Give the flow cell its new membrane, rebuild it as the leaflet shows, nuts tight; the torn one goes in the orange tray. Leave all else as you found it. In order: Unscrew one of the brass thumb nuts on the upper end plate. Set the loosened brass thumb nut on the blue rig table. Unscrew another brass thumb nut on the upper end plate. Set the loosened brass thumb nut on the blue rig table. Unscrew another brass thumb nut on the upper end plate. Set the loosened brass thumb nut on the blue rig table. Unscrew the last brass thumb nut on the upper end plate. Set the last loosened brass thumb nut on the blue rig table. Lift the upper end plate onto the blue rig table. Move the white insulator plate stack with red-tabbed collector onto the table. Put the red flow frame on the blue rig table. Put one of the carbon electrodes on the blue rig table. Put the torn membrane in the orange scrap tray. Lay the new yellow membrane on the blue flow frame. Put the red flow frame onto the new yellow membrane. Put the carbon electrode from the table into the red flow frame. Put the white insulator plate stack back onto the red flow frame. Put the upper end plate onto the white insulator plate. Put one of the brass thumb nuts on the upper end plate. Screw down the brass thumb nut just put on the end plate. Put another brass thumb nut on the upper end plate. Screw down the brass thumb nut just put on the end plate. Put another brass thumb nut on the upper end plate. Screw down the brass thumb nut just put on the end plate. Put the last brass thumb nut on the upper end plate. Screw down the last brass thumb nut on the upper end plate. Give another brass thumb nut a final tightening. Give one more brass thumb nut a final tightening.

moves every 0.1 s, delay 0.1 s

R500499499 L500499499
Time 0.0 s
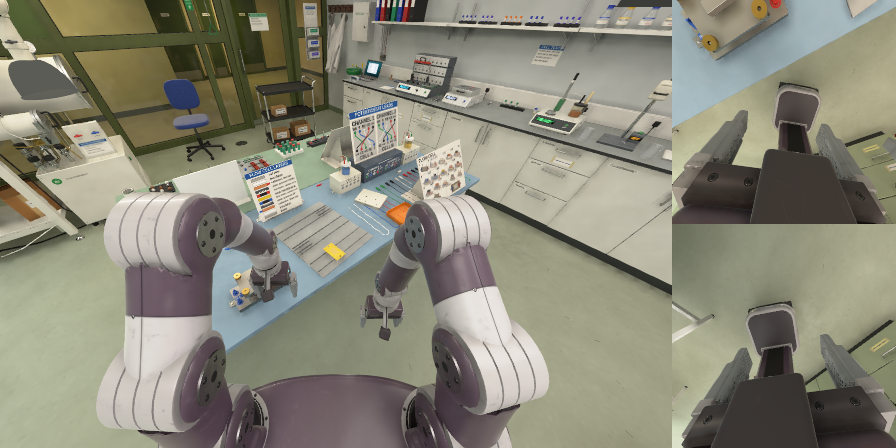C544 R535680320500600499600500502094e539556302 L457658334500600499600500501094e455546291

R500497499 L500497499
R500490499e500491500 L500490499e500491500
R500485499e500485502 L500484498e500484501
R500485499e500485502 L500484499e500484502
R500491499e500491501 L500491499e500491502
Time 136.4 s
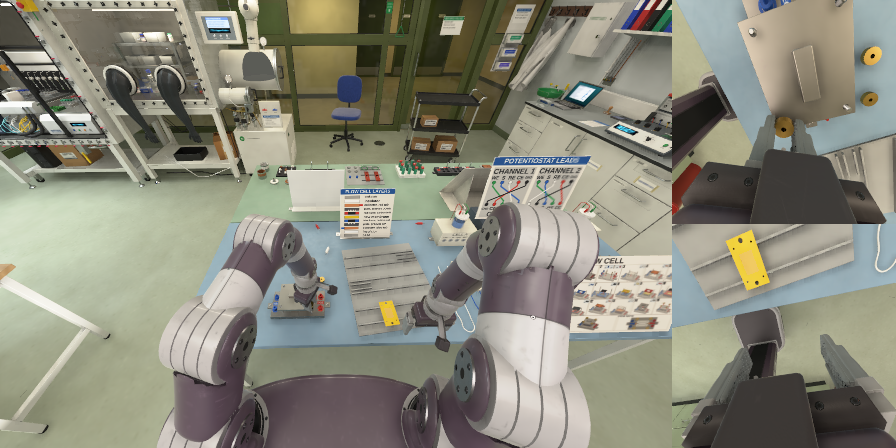C544 R565674313500600500600500502094e558551291 L478696344500600499533501594025e469576315

L498500500501442500500
L498499500500442500500
L498499500500449500510
L498500500501491500508
L499500499501536500500
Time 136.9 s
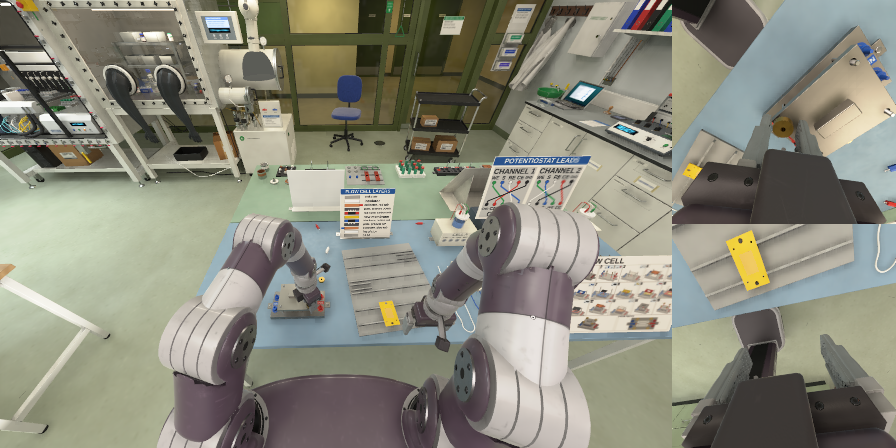C544 R565674313500600500600500502094e558551291 L478696344500600500441501581034e469576314

L500499498500555500500
L500499498500558501500
L500499499500559501500
L499499499500559500500
L499500499500559500500
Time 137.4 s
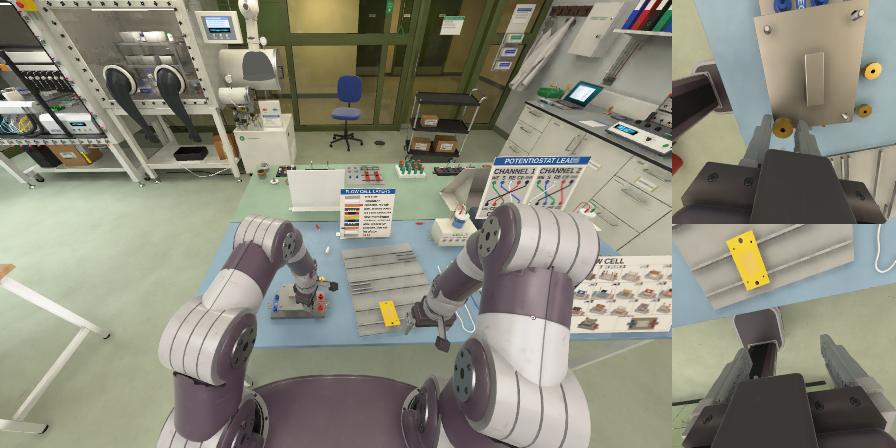C544 R565674313500600500600500502094e558551291 L478696344500600500541500591033e469576314

L499500499500558500500
L500499499500558500500
L500499499500558500500
L499499499500558501500
L499499499500558501500
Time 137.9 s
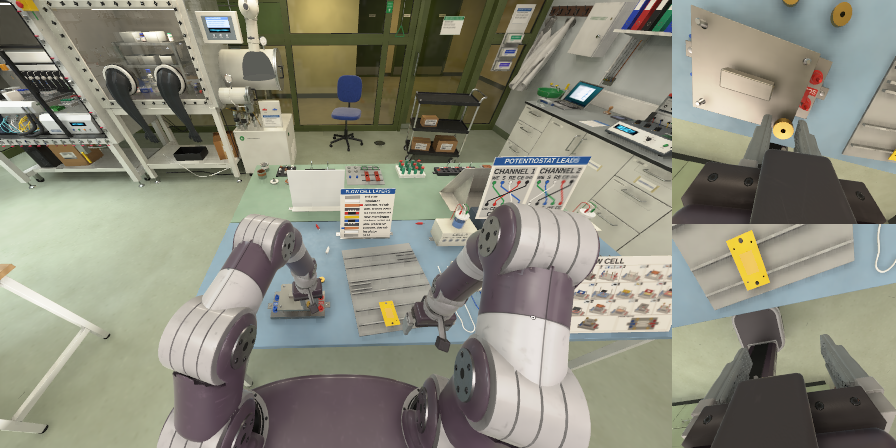C544 R565674313500600500600500502094e558551291 L478696344500600500600500503033e469576314

L500499499500558500500
L500500499500558500500
L499500499500557500500
L499499499500558500500
L499499499501559500500
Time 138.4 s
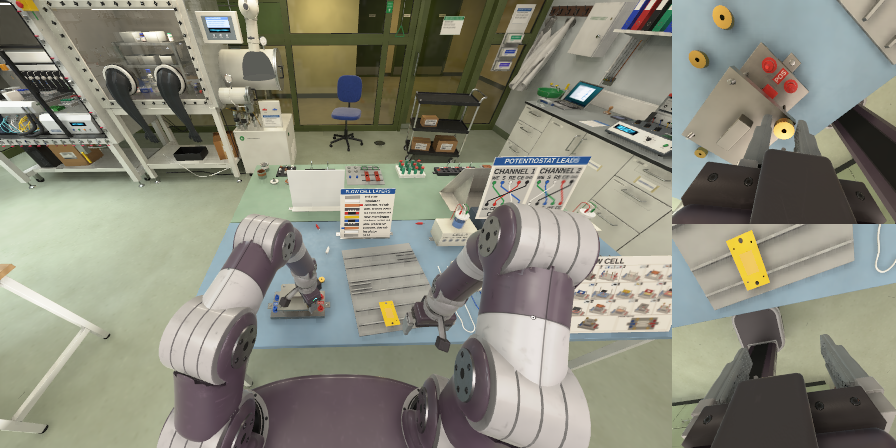C544 R565674313500600500600500502094e558551291 L478696344500600500546500411033e469576314

L500499499501557500500
L500499499500558501500
L500499500500559501500
L499499500501558500500
L499499499501559500500
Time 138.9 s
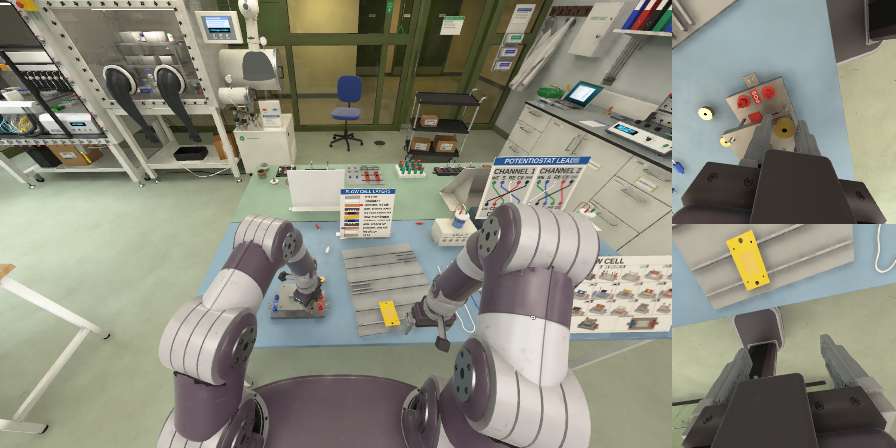C544 R565674313500600500600500502094e558551291 L478696344500600500440500420033e469576314

L500499498500558500500
L500500499500553500500
L499500500500533500500
L499499499
hold
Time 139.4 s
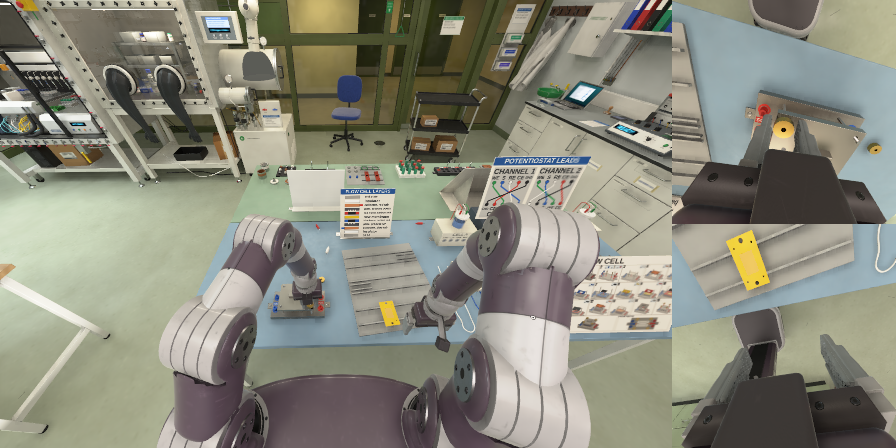C544 R565674313500600500600500502094e558551291 L478696344500600500400500492033e469576314

hold
L500499499500476500487
L500499499500451500500
L500499499501443500500
L500499499500443500500
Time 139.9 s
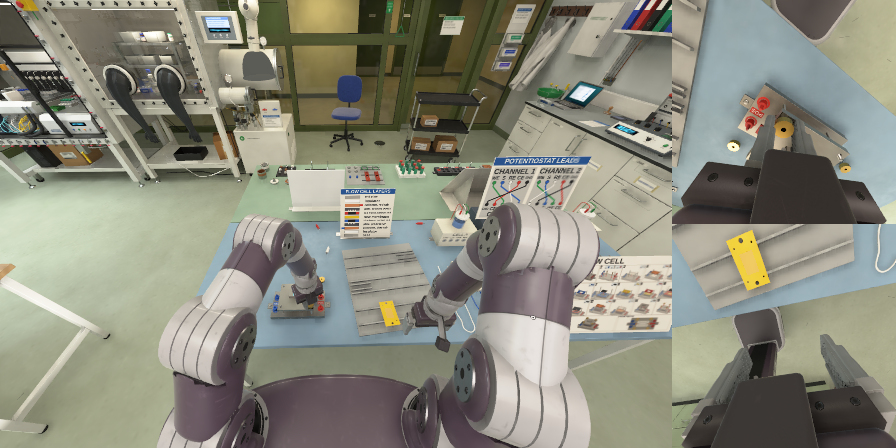C544 R565674313500600500600500502094e558551291 L478696344500600500415500447025e469576314

L500499499500444499494
L500499499500444500500
L500499499500443500500
L500499500500443499500
L500499500500443499500
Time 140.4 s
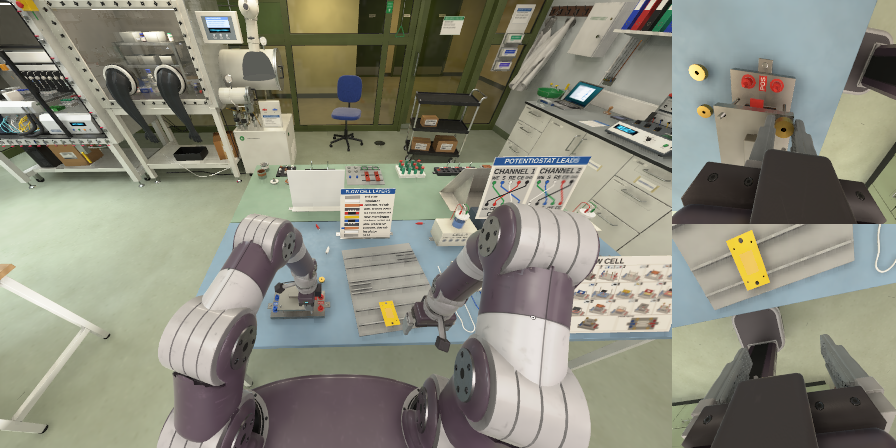C544 R565674313500600500600500502094e558551291 L477696343499600500508500400025e469576314

L500499500500443499500
L500498500500444499500
L500498500501443500500
L500498500500442500500
L500498500500442499500
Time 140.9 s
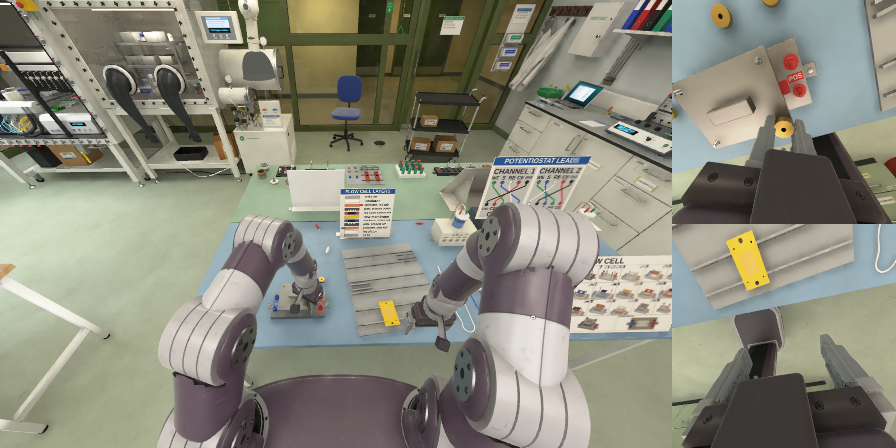C544 R565674313500600500600500502094e558551291 L477696343499600499592500462025e469576314

L500498501501443499500
L499498501501444500500
L499498501501442500500
L499498501501443499500
L499498500501443499500
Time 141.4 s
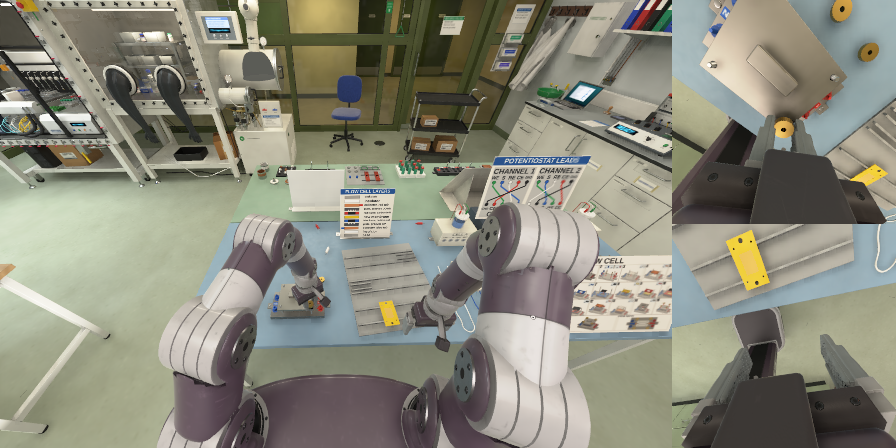C544 R565674313500600500600500502094e558551291 L477696343500600499576501565025e469576314

L499498500501442500500
L499498500501443500500
L499498500501443500500
L499497500500443500500
L499497500500443500500
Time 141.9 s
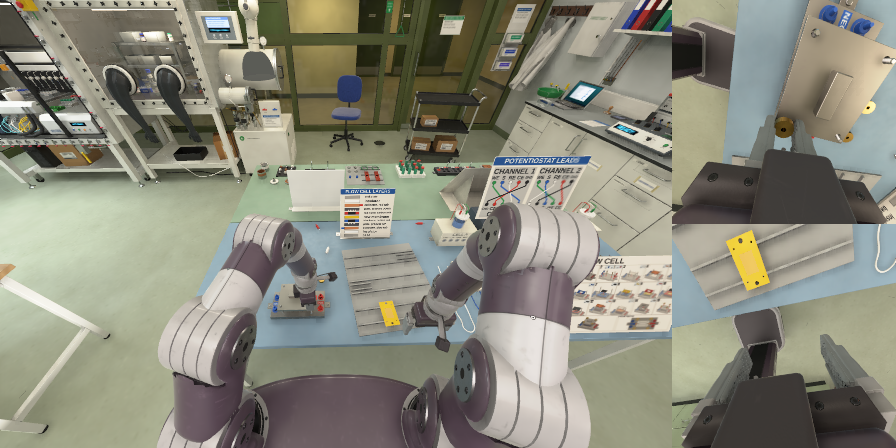C544 R565674313500600500600500502094e558551291 L478696343500600499476501597025e469575314

L499497500501442500500
L499497499501447500500
L499497499500467500500
L499499499500489500500
hold
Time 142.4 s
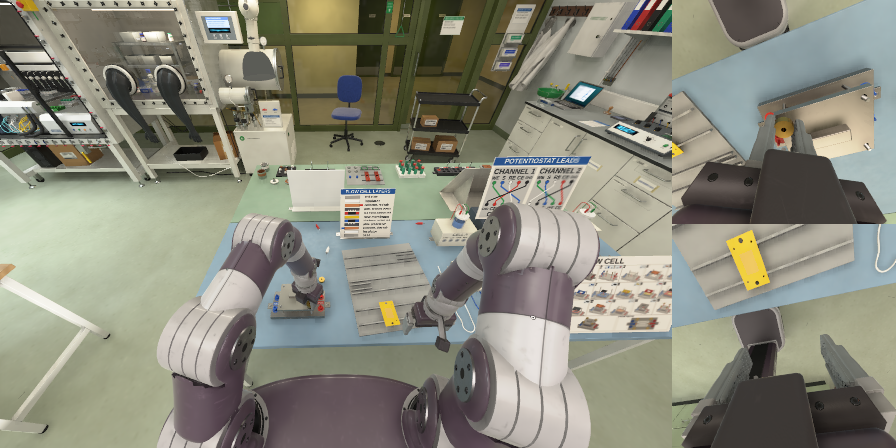C544 R565674313500600500600500502094e558551291 L478695344500600500412500547025e469575314

hold
L499493499500514500500
L500486499500527500500
L506483498500531500500
L512484498500532500500
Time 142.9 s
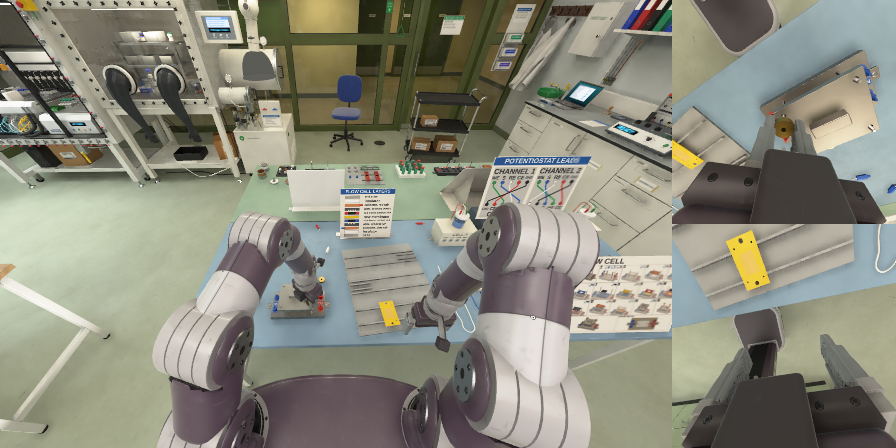C544 R565674313500600500600500502094e558551290 L478692344500600500427500568025e469573312

L516489499500539500500
L519497499499546500500
L521503499500550500500
L522507499500551500500
L522510499500551500500
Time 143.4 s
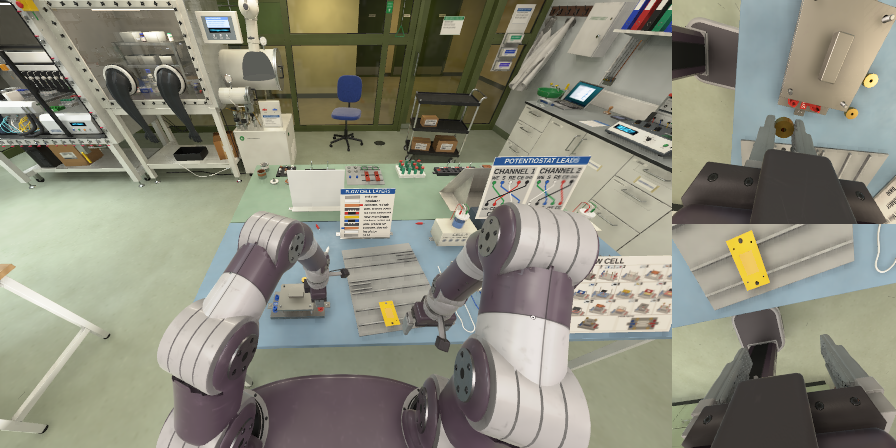C544 R565674313500600500600500502094e558551291 L488689343500600500502500600025e474571310

L522513498500552499500
L521516498500550499500
L520519499500550500500
L520521499501551500500
L520523499501550499500
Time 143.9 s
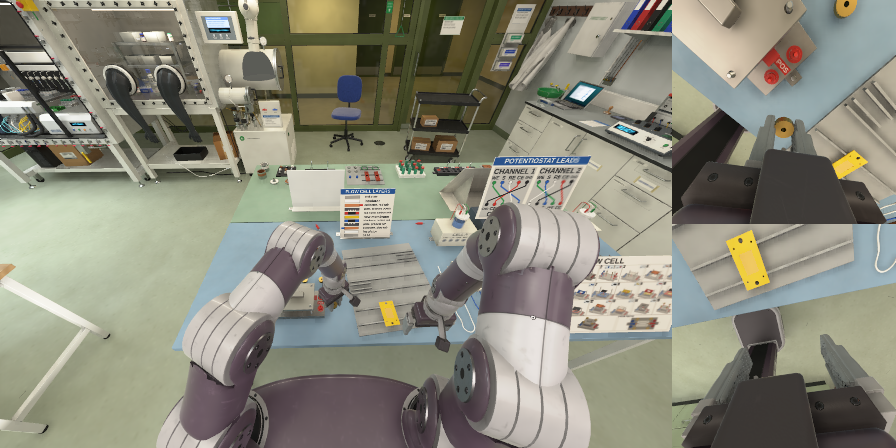C544 R565674313500600500600500502094e558551291 L500699343499600499585501553025e483580312

L516524498500539499500
L511525498500526500500
L505524499501514500500
L501520500
Re500500499 L499516499500500499500e503513507
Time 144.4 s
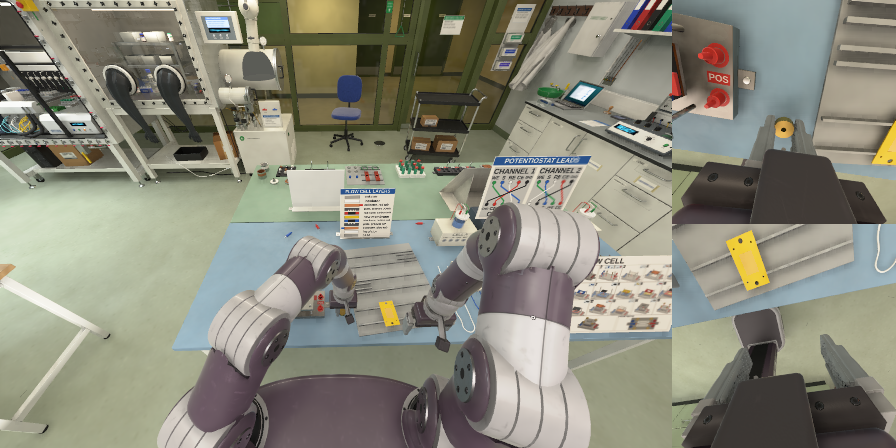C544 R565674313500600500600500502094e558551290 L507713343499600500600501502025e490592315

L498512499
L499506499
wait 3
L499500499500500500513
L499499499
hold
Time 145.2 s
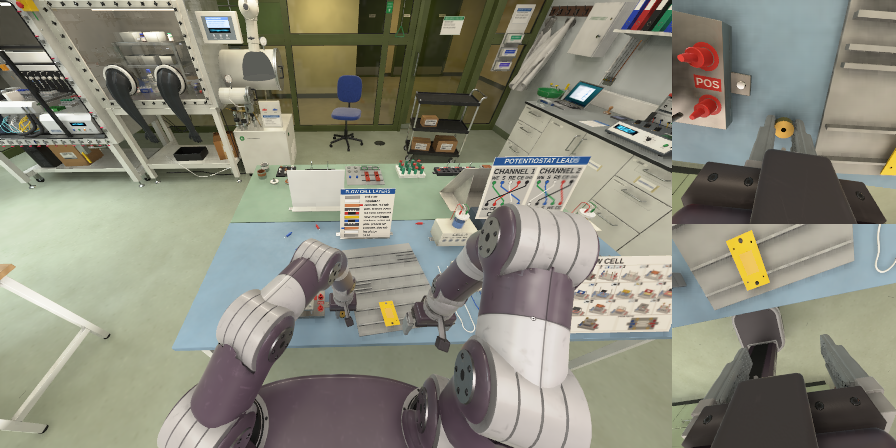C544 R565674313500600500600500502094e558551290 L507717343500600500600500502025e491597317

L499498499
hold
hold
hold
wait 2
L499488499
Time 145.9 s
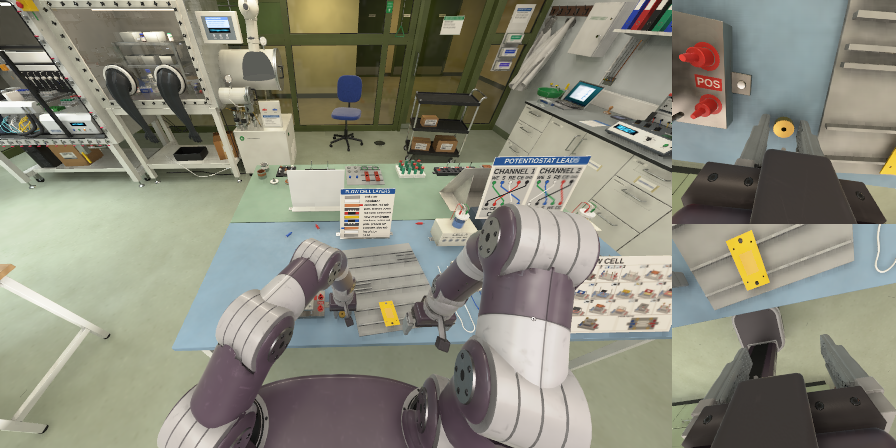C544 R565674313500600500600500502094e558551290 L507716343500600500600500502038e490596317

L498476499500499500500
L493468500500494500500
L487464502500489500500
L478464504500482500500
L471466506500475500503
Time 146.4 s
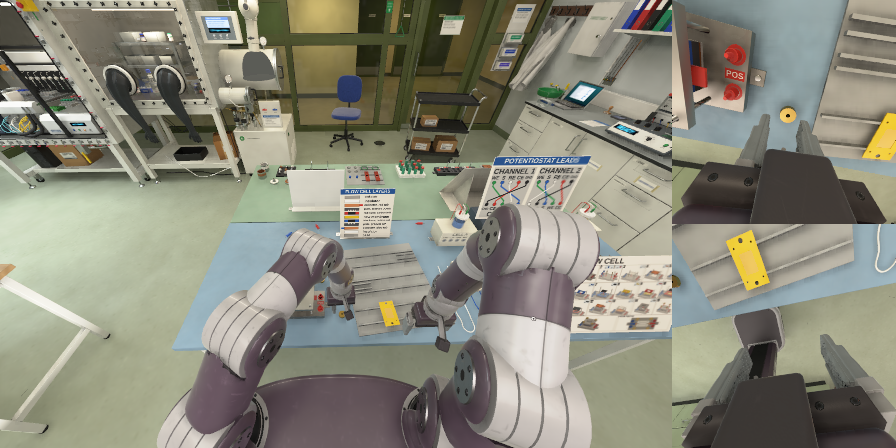C544 R565674313500600500600500502094e558551290 L504704344500600500599500510038e487585314

L465472507500469500500
L461478508499466500500
L457485509499461500500
L456492510500458501500
L455496510500458501500
